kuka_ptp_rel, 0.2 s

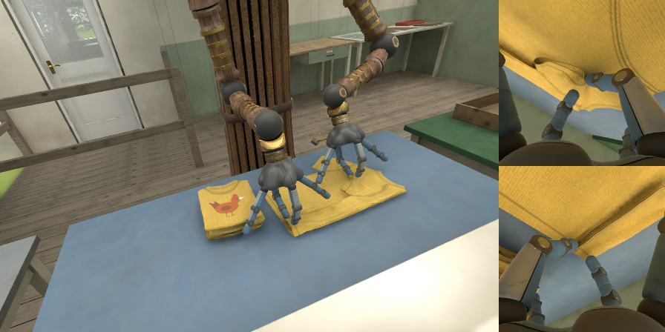R joints 59 -12 -57 105 -7 -78 -10, 586 -182 34, 34 3 -94, 94 8 34, 26, tips 0 -23 180, 142 0 161, 0 23 181, -141 0 162. L joints 75 41 -138 114 -3 -72 73, 496 126 33, 50 0 -87, -87 0 -50, 22, tips 0 22 179, 141 0 162, 0 -20 178, -142 0 161. Torso joints 550. Base. Camera 1093 -437 586, -81 24 -54, 35 93 -11

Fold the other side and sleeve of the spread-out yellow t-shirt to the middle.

R: PTP_REL {A1 -0.06, A2 -0.20, A3 0.22, A4 0.15, A5 -0.07, A6 -0.01, A7 -0.20}
R: GRIP(25.2)
R: SET_middle({middle_x -0.6, middle_y -4.8, middle_z -0.8})
R: SET_ring({ring_x -1.5, ring_y 0.0, ring_z -1.4})
L: PTP_REL {A1 0.14, A2 0.11, A3 -0.28, A4 0.36, A5 -0.12, A6 -0.23, A7 0.15}
L: GRIP(25.6)
L: SET_thumb({thumb_x 0.0, thumb_y -1.3, thumb_z 0.0})
L: SET_middle({middle_x -0.3, middle_y 2.8, middle_z 0.8})
L: SET_ring({ring_x -1.1, ring_y 0.0, ring_z -1.4})
